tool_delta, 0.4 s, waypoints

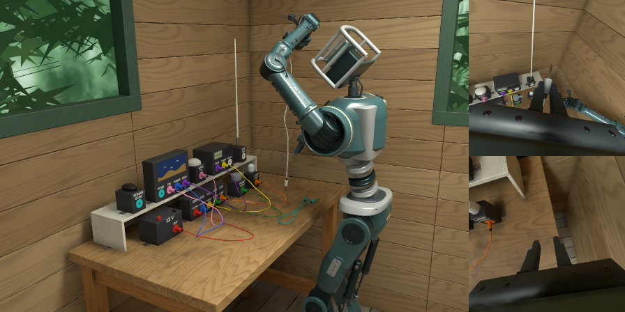R 322 579 2209, -42 87 27, 54 0 84, 27. L 230 45 1940, -38 54 75, 89 0 45, 12. Base. Camera 1559, -1 26 97, 100 3 0

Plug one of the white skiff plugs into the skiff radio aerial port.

R500500500 L497499503500500500488 B500500500
